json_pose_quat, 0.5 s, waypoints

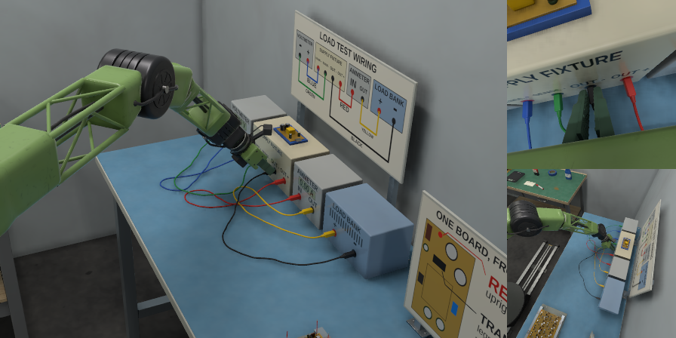R 1256 57 40, 54 -38 -75, -57 -82 0, 10. Base. Camera -227 -719 1015, 75 42 -50, 50 -87 2
{"arm": {"position": [1.256, 0.057, 0.040], "rotation": [0.105, 0.893, -0.279, 0.337], "gripper": 0.010}, "base": [0.000, 0.000, 0.000]}

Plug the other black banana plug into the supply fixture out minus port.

{"arm": {"position": [1.254, 0.056, 0.041], "rotation": [0.107, 0.893, -0.281, 0.336], "gripper": 0.022}}
